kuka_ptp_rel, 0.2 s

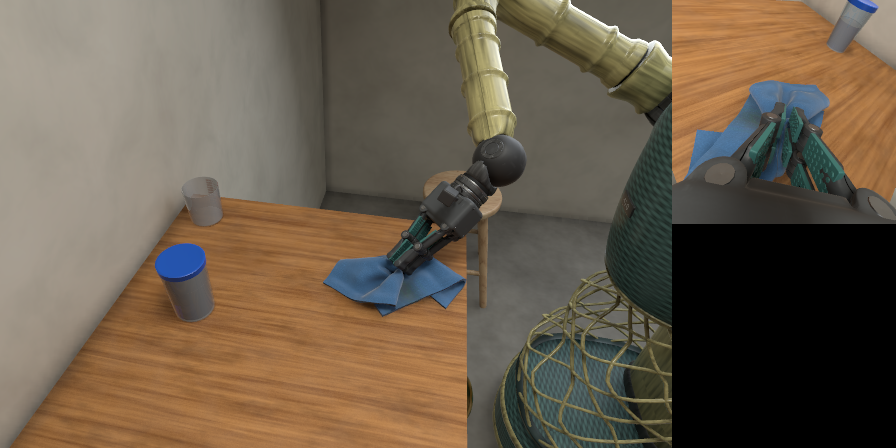R joints 115 15 72 123 46 53 90, 622 248 935, 59 53 -61, 67 -75 1, 9. Torso joints 496. Camera 613 841 1516, 16 -74 -65, -98 -20 -1

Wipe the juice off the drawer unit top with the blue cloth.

PTP_REL {A1 -0.46, A2 -3.32, A3 0.52, A4 -2.98, A5 0.28, A6 -0.24, A7 -0.33}
GRIP(5.5)
